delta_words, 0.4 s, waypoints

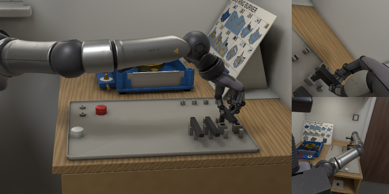R 218 470 1141, 0 100 0, 99 0 12, 7, tips 12 28 105, 20 47 106, 6 48 105, -8 34 50. Base. Camera 549, 1 36 93, 100 -2 0

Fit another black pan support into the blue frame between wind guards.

R left 27 up 36 away 72 ccw 6 close 7t502517494i497489496m499494497r500501498 B500500500
